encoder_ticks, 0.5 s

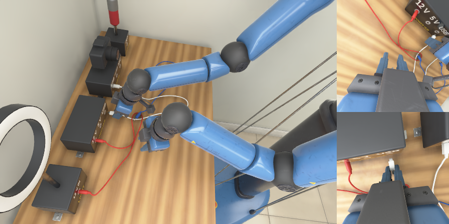R joints -23 28 60 -9 -68 25, 646 -14 43, 38 0 -92, 0 -100 0, 13. L joints -12 3 107 0 -89 34, 520 120 103, 35 -8 -93, 34 -92 20, 28. Torso joints 793. Base. Camera 482 405 731, -4 -56 -83, -99 -10 11
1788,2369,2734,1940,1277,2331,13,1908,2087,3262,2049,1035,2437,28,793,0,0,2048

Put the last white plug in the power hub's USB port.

1796,2421,2641,1934,1328,2331,0,1908,2091,3254,2050,1037,2437,28,793,0,0,2048
